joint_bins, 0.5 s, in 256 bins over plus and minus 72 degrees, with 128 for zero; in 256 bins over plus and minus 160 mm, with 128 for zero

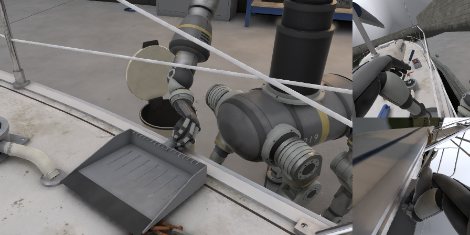R joints 35 -1 -63 31 -29 30 -23, 502 106 27, 74 37 -56, -41 91 5, 4, tips 15 31 103, 17 41 103, 3 53 105, -11 54 102, -23 46 92. L joints 22 37 17 116 93 -88 -14, 485 244 482, -6 -54 -84, -71 61 -35, 81, tips 13 10 103, 18 -89 104, 3 -89 105, -11 -90 102, -24 -88 86. Torso joints 238. Camera 796 717 527, -37 -77 -52, -90 43 0

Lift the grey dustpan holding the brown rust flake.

127 136 122 146 126 118 137 0 128 128 128 128 129 128 128 128 128 128 128 128 128 128 128 128 128 128 128 128 128 128 255 128 128 128 128 128 128 128 128 128 128 128 128 128 128 128 128
